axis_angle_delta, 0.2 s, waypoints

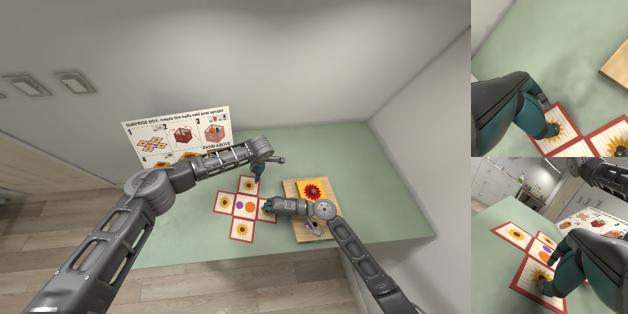R 341 -144 23, 8 39 -92, 18 90 40, 16, tips 16 26 123, 15 70 125, 6 43 74, -10 40 66. L 479 -99 52, -56 10 -82, -81 15 57, 18, tips 15 -25 124, 14 -72 126, 6 -43 75, -10 -41 66. Base. Head 0 62. Camera 225 -1 734, 47 0 -88, 0 -100 0

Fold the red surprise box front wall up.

right position: -0.1 0.1 -1.5; rotation: 0.69 -0.67 0.27 0.5; gripper: 4.4; thumb: -1.2 -2.9 0.0; index: -0.1 0.0 0.0; middle: 0.0 0.0 0.0; ring: 0.0 0.0 -0.1
left position: -1.3 0.3 1.9; rotation: 0.29 0.95 -0.09 0.6; gripper: 0.2; thumb: 0.0 0.0 0.0; index: 0.1 1.0 -0.1; middle: 0.0 0.0 0.0; ring: 0.0 0.0 0.0
base: 0.0 0.0 0.0
head: 0.2 -0.1
